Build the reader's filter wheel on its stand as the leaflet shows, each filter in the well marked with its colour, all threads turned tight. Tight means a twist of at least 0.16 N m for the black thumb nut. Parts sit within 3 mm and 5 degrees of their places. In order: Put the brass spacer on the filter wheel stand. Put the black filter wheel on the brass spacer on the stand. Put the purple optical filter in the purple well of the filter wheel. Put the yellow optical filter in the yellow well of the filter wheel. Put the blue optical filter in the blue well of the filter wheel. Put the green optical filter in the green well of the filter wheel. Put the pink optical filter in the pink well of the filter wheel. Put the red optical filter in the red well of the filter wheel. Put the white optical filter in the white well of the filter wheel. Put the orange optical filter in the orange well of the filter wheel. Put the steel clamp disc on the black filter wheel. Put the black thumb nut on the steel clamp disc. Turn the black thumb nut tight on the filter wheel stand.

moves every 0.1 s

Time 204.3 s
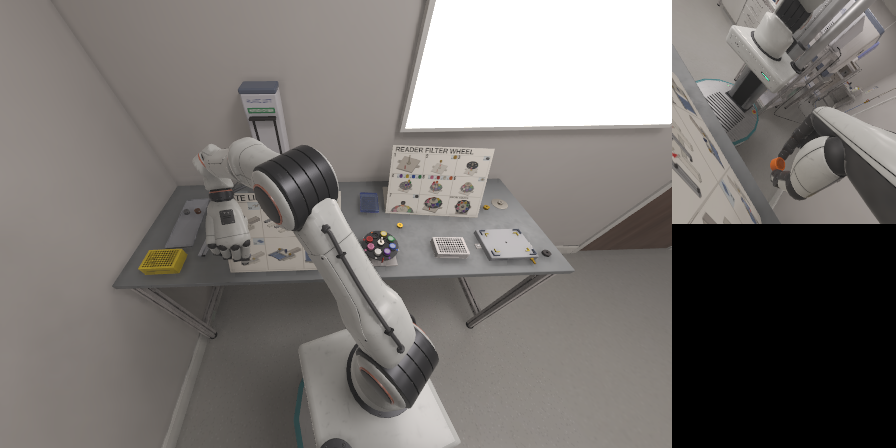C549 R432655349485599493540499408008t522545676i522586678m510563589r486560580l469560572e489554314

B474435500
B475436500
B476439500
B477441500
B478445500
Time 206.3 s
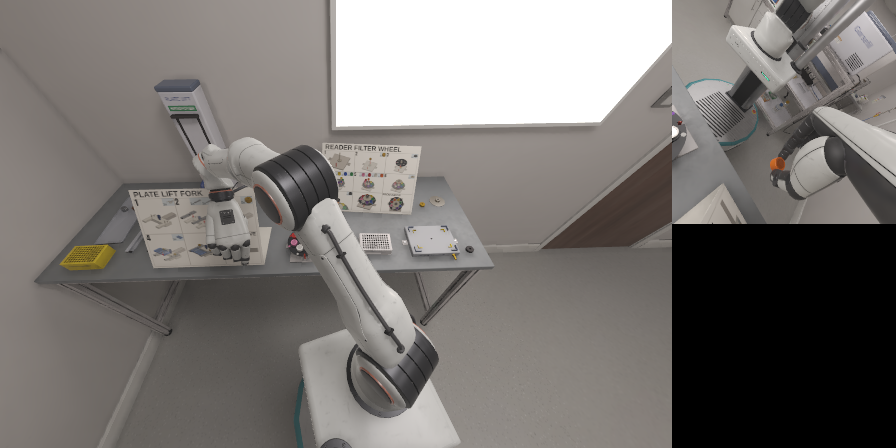C549 R427653350485599493539500408008t522545676i522586678m510563589r485561579l469560572e487552314

R507499506
R511498512500499500500
R515496516500497500500
R518496519500494500500
R520497522500491500500
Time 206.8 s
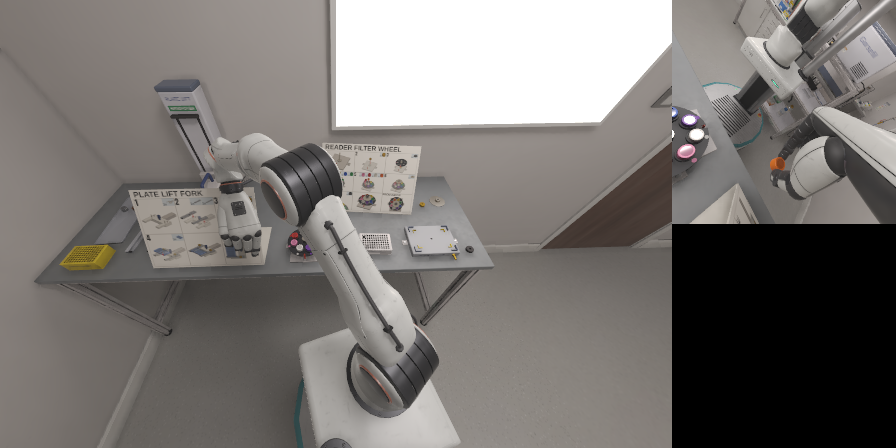C549 R434652358484598492546500411008t522545676i522586678m510563589r485561579l469560572e489553317

R523502527500489500500
R527507531500488500500
R530510534501488499500
R532511537501488499500
R532511538501488499500
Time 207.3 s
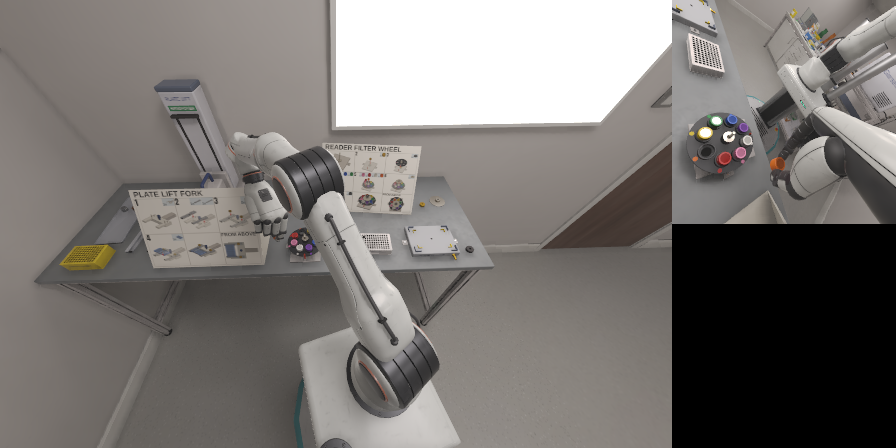C549 R450656377486598488564500424008t522545676i522586678m510563589r485561579l469560572e490559325

R533511538501488499500
R532511536501488499500
R528511532501489499500
R523513526501491499500
R517515519502493500500
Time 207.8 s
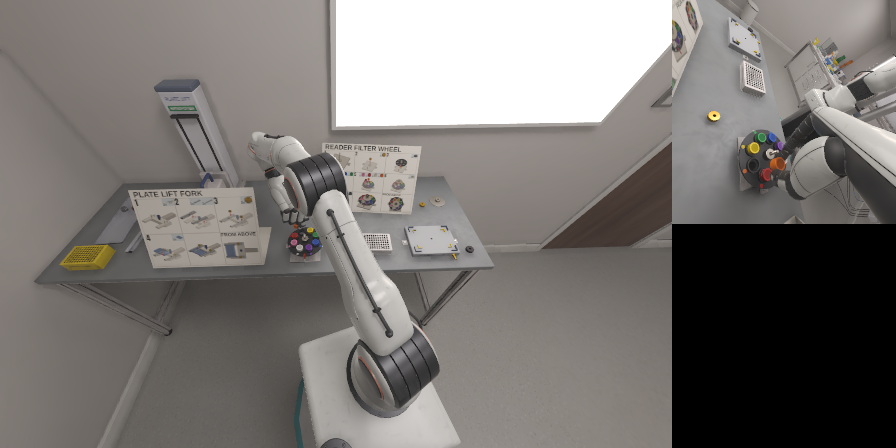C549 R465663394489598485578499438008t522545676i522586678m510563589r485561579l469560572e492567334

R511517512502496500500
R506518506501498500500
R503515502
R501510500t500510497
R501505499
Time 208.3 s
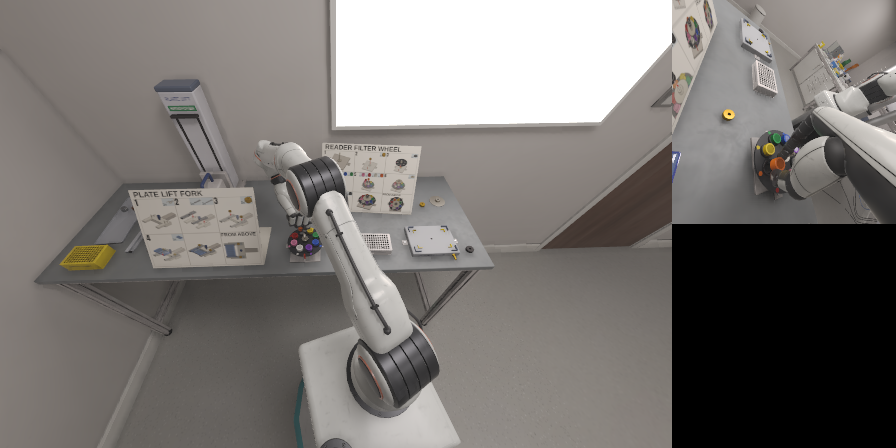C549 R467672396489598485580500440008t522545676i522586678m510563589r485561579l469560572e492571337

hold
hold
hold
hold
R500499499501500499500
hold
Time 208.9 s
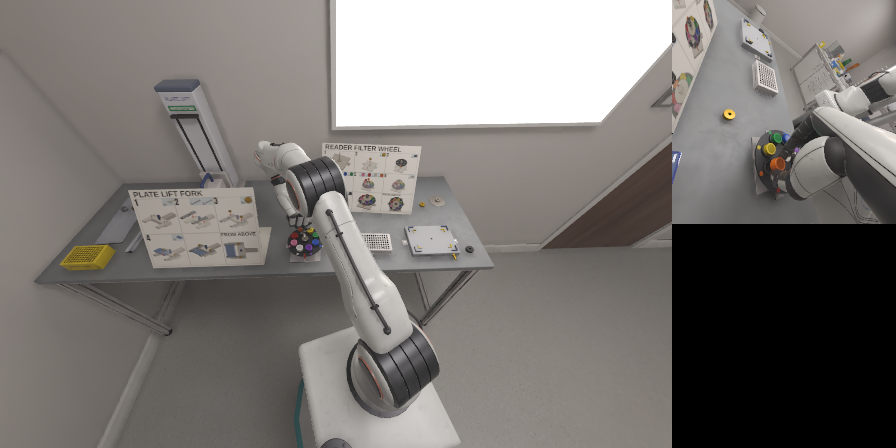C549 R467672396490599486580500440008t522545676i522586678m510563589r485561579l469560572e492571336

R500499499501501499500
R501500499502502499500
hold
R501501499501501500500
R501503499
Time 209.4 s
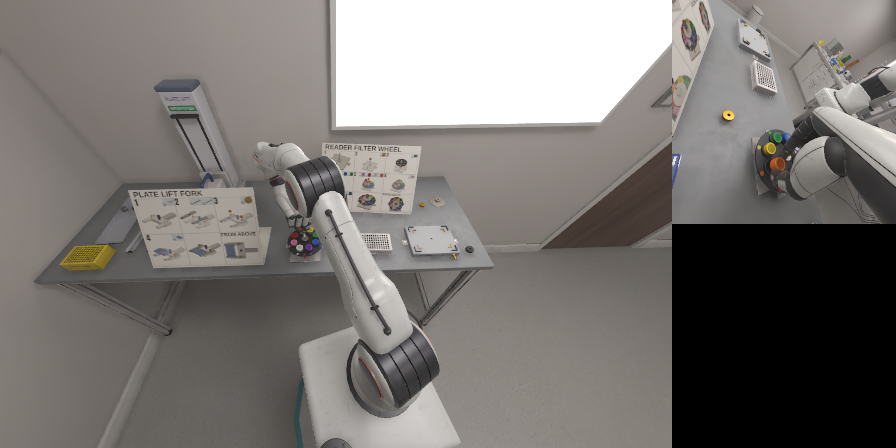C549 R466672396491599489579500438008t522545676i522586678m510563589r485561579l469560572e491570336

R501504499
R501504499
R501504499
R501505499
R501504499
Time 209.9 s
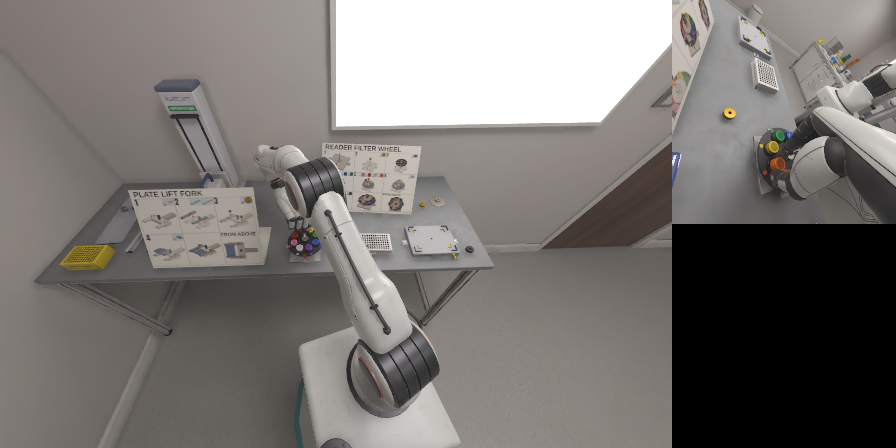C549 R466675396491599489579500438008t522545676i522586678m510563589r485561579l469560572e491571337

R501503500
R501502500
R501501500
R501500499
hold
hold
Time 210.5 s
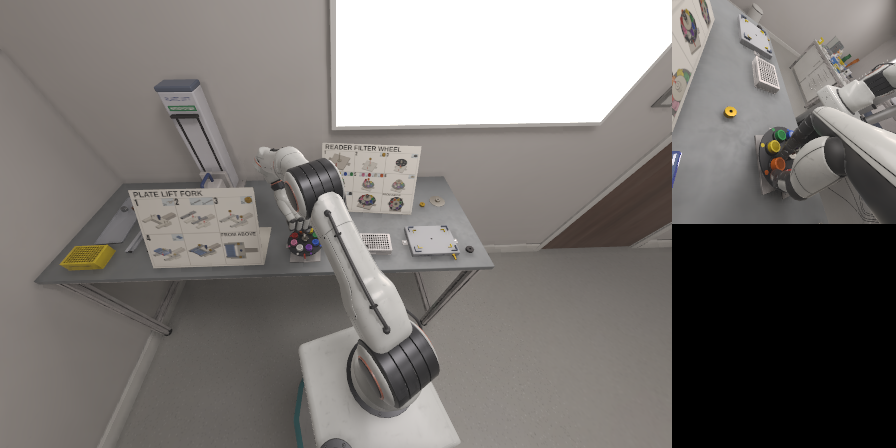C549 R466677396491599489579500438008t522545676i522586678m510563589r485561579l469560572e491572337

Rt500508498i501492498
Rt500503499i500497499
Rt500499500i500501500
Rt500499500i500501500
Rt500498500i500502500
Rt500498500i500502500
Rt500494500i499507500m500499503r500499502l500499502
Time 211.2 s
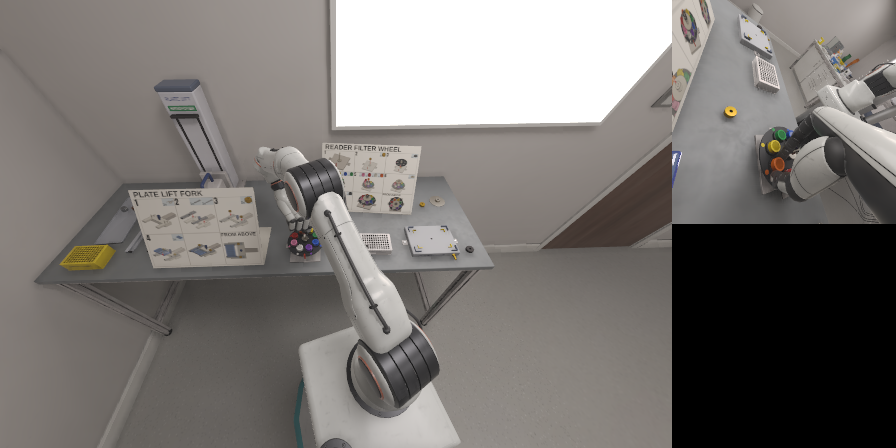C549 R466677396491599489579500438012t521543676i522588678m510563589r485561579l469560572e491572337

Rt500489500i499514499l500500504
Rt500489500i499514499m499499510r500497508l501498505
Rt500493500m499499507r500498506l502497508
Ri500507500m499500509l501498505
Ri500506501m500500507r501498505l500500504
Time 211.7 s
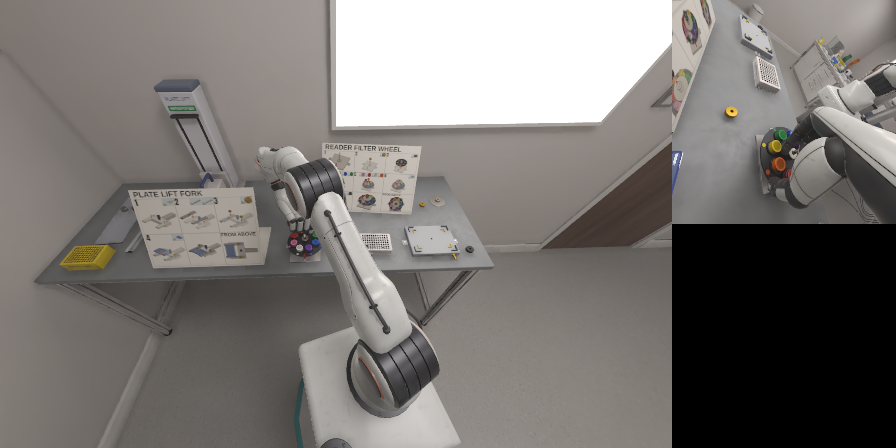C549 R467677396491599489579500438029t521531676i522601677m509562599r485558587l469556581e491572337

Rm500500506l500500502
Ri499504501r500499504l501500502
R501497499m500500502r500500503
R501493498i498502501r500501502l501499501
R501488498r500501502l500499501
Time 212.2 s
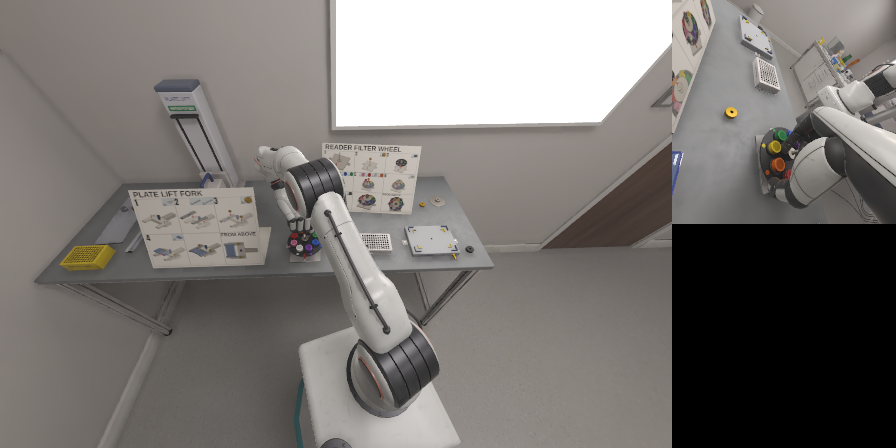C549 R467676396491599489579501438031t521531676i522604678m509561605r486556593l470557583e491571336

R501482498l500499501
R503477499500500500500i499500500
R508478502500498499500i500498499l501500501
R515482505500496499500i500497499
R524491508500494500500
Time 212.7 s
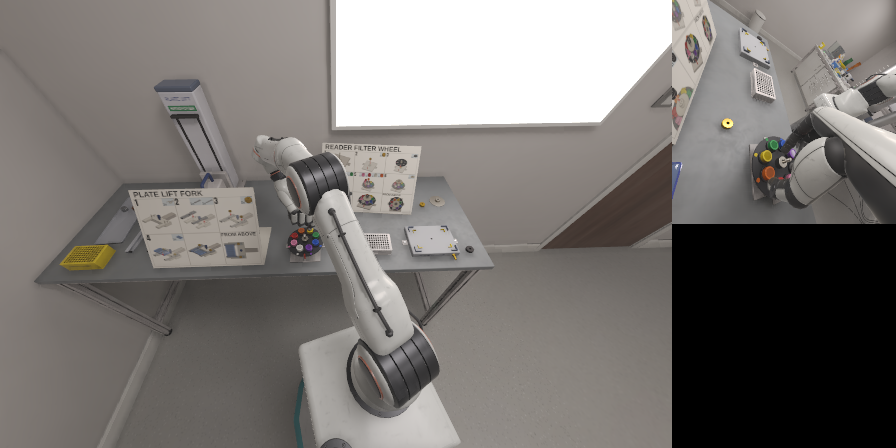C549 R470665398492599489581500441031t521531676i521603678m509561605r486557594l470556585e493567334

R533497511501492500500i500499500
R542505514501490499500
R545509515501488498500
R545511515501488498500i500499500
R540511514501489498500
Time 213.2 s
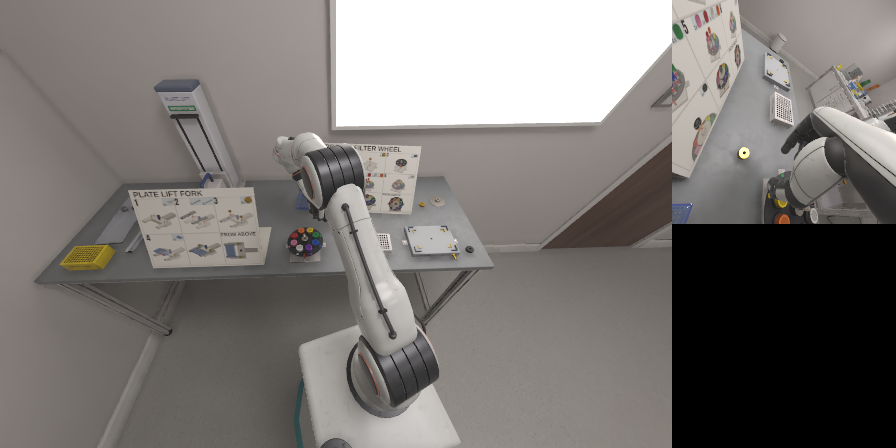C549 R491668405494599489591500458030t521531676i521603678m509561605r486557594l470556585e501562334

R531511511501490499500
R523510507502492499500
R518503505502494499500
R516495504501497499500
R512491504
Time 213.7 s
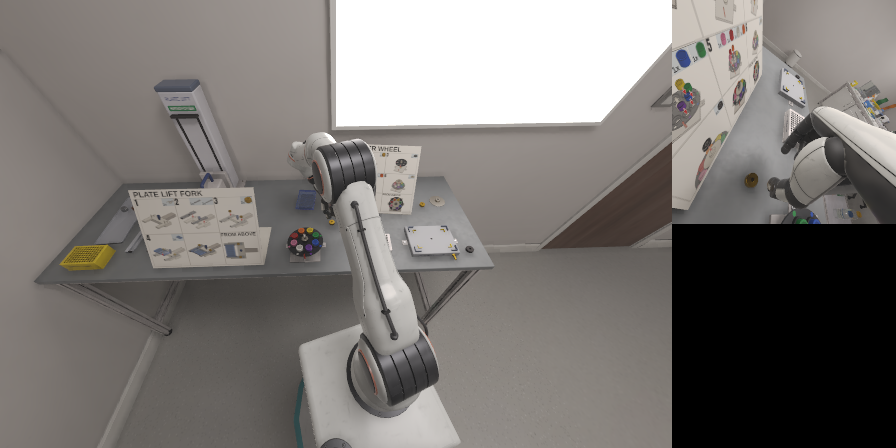C549 R504672410496599489596500470030t521531676i521603678m509561605r486557594l470556585e505560334

R509492502
R505495501
hold
hold
hold
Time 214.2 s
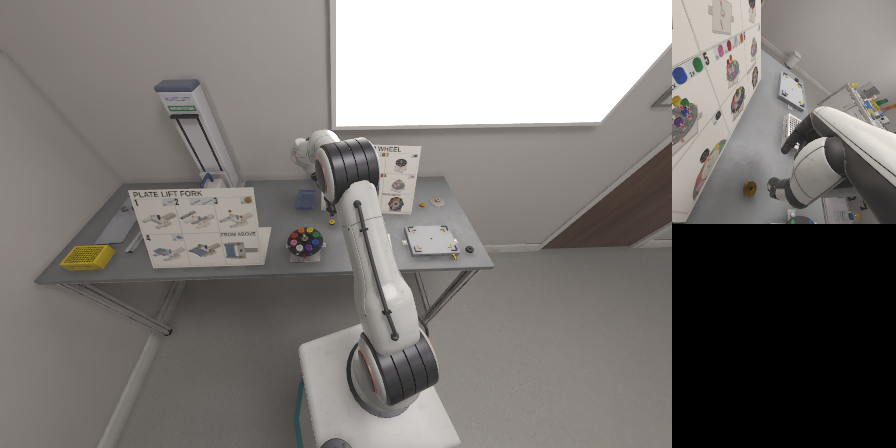C549 R507670411497599490596500470030t521531676i521603678m509561605r486557594l470556585e506559334

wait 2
Rt500499501i500502501
Rt500489502i500513502
R501499499t500475503i500524502
Rt500461499i500537498
Rt501469498i501533496
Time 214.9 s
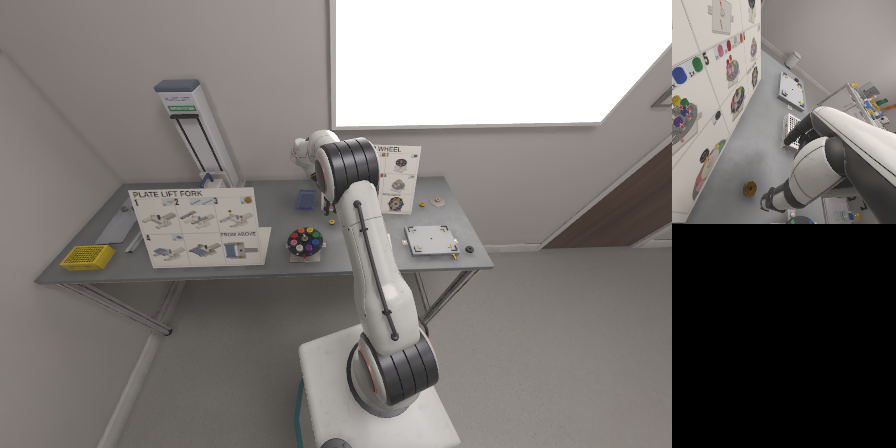C549 R507670411497599490595500470077t521500679i521635679m509562605r486557594l470556585e506559334

Rt500477496i500521496
hold
hold
hold
R507499501500499500500t500506502i500495502
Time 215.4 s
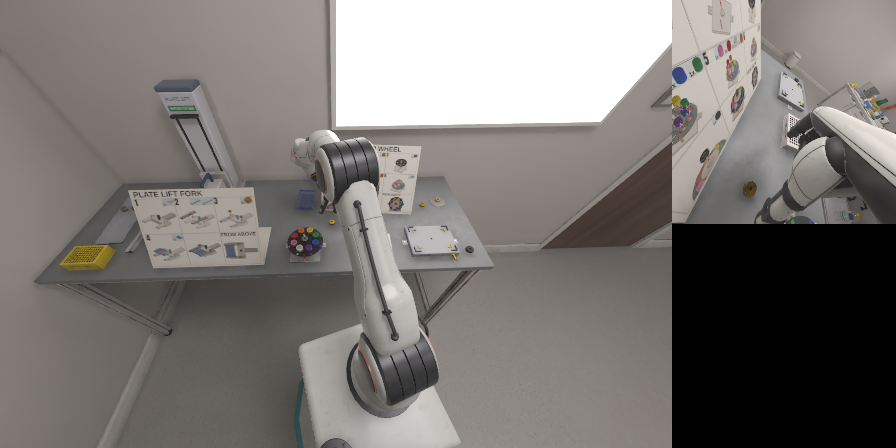C549 R507670411497599490596500470100t521484675i521649676m509562605r486557594l470556585e506559334

R515498503500498500500t500512502i500489502
R525494501500496500500t500516501i500488501
R531491498501493500500i500491500
R538487495502489499500t500509499i500494498
R544486493502485499500t500510500i500492499
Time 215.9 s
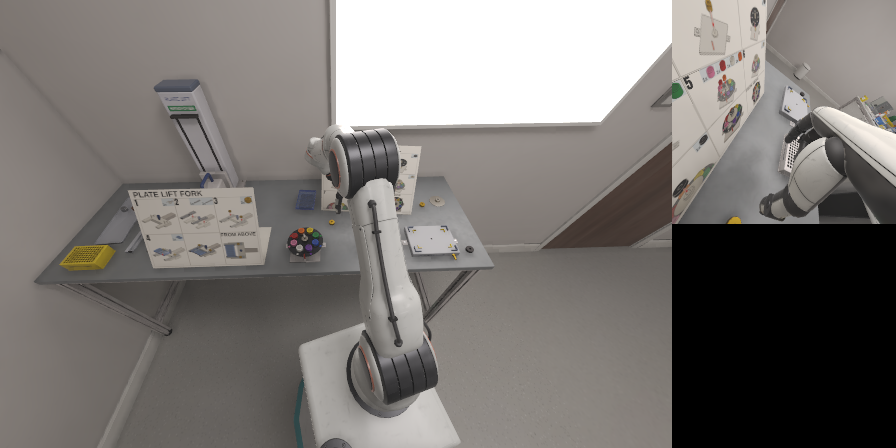C549 R523666410499600491599500485073t521503676i521631678m509562605r486557594l470556585e513553329

R548489495502484499500t500514500i500489500
R551493498502484498500t500513500i500487500
R552497502502485498500t500511500i500487500
R551498505502486499500t500509497i500488495
R551500509502486499500t500509490i500488486
